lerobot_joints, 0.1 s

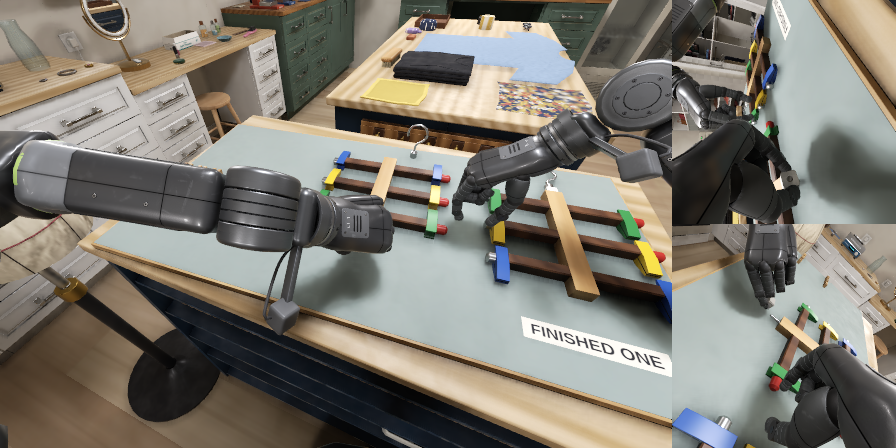R joints 85 44 -53 93 102 -86 -33, 510 -165 72, 0 0 -100, 16 99 0, 20, tips 15 23 124, 15 71 125, 6 43 74, -10 41 65, -22 40 59. L joints 114 39 -98 130 57 -52 11, 448 19 54, 59 6 -80, -11 99 0, 6, tips 15 -32 124, 16 -61 125, 7 -45 63, -10 -43 56, -22 -42 51. Torso joints 189. Base. Camera 157 11 393, 69 11 -72, 14 -99 -2
{"right_j1.pos": 84.7, "right_j2.pos": 44.5, "right_j3.pos": -52.9, "right_j4.pos": 93.3, "right_j5.pos": 102.0, "right_j6.pos": -86.4, "right_j7.pos": -33.1, "right_grip.pos": 21, "right_thumb_x.pos": 14.9, "right_thumb_y.pos": 22.6, "right_thumb_z.pos": 124.2, "right_index_x.pos": 15.2, "right_index_y.pos": 71.2, "right_index_z.pos": 125.3, "right_middle_x.pos": 6.4, "right_middle_y.pos": 43.4, "right_middle_z.pos": 73.9, "right_ring_x.pos": -9.9, "right_ring_y.pos": 40.7, "right_ring_z.pos": 65.5, "right_little_x.pos": -21.7, "right_little_y.pos": 39.5, "right_little_z.pos": 59.1, "left_j1.pos": 114.2, "left_j2.pos": 38.9, "left_j3.pos": -97.8, "left_j4.pos": 130.4, "left_j5.pos": 57.4, "left_j6.pos": -52.2, "left_j7.pos": 11.3, "left_grip.pos": 7, "left_thumb_x.pos": 15.3, "left_thumb_y.pos": -31.6, "left_thumb_z.pos": 124.2, "left_index_x.pos": 15.8, "left_index_y.pos": -61.0, "left_index_z.pos": 125.4, "left_middle_x.pos": 6.8, "left_middle_y.pos": -44.9, "left_middle_z.pos": 62.9, "left_ring_x.pos": -10.1, "left_ring_y.pos": -43.2, "left_ring_z.pos": 55.9, "left_little_x.pos": -22.0, "left_little_y.pos": -42.1, "left_little_z.pos": 50.9, "t1.pos": 189.3, "forward.pos": 0.0, "left.pos": 0.0, "turn_left.pos": 0.0}

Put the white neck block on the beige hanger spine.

{"right_j1.pos": 84.6, "right_j2.pos": 44.5, "right_j3.pos": -53.0, "right_j4.pos": 93.2, "right_j5.pos": 102.0, "right_j6.pos": -86.4, "right_j7.pos": -33.2, "right_grip.pos": 20, "right_thumb_x.pos": 15.0, "right_thumb_y.pos": 22.4, "right_thumb_z.pos": 124.2, "right_index_x.pos": 15.3, "right_index_y.pos": 70.9, "right_index_z.pos": 125.2, "right_middle_x.pos": 6.3, "right_middle_y.pos": 43.5, "right_middle_z.pos": 73.3, "right_ring_x.pos": -9.9, "right_ring_y.pos": 40.7, "right_ring_z.pos": 65.5, "right_little_x.pos": -21.8, "right_little_y.pos": 39.7, "right_little_z.pos": 58.7, "left_j1.pos": 109.9, "left_j2.pos": 43.7, "left_j3.pos": -100.1, "left_j4.pos": 134.2, "left_j5.pos": 44.1, "left_j6.pos": -43.8, "left_j7.pos": 2.4, "left_grip.pos": 0, "left_thumb_x.pos": 17.0, "left_thumb_y.pos": -47.8, "left_thumb_z.pos": 118.7, "left_index_x.pos": 18.9, "left_index_y.pos": -44.1, "left_index_z.pos": 119.5, "left_middle_x.pos": 6.8, "left_middle_y.pos": -44.9, "left_middle_z.pos": 62.8, "left_ring_x.pos": -10.2, "left_ring_y.pos": -43.4, "left_ring_z.pos": 55.6, "left_little_x.pos": -21.6, "left_little_y.pos": -42.2, "left_little_z.pos": 51.1, "t1.pos": 189.2, "forward.pos": 0.1, "left.pos": -0.1, "turn_left.pos": 0.0}
